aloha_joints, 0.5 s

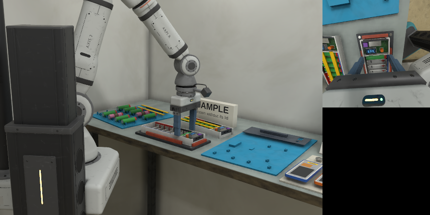R joints 65 11 130 0 38 60, 217 -341 865, 1 0 -100, -81 59 -1, 73. Torso joints 400. Camera -1035 -352 1257, 97 7 -25, 8 -100 1
[1.143, 0.195, 2.277, 0.008, 0.665, 1.047, 0.67, 0.400]

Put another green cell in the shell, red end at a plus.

[1.140, 0.169, 2.266, 0.008, 0.703, 1.050, 0.64, 0.400]
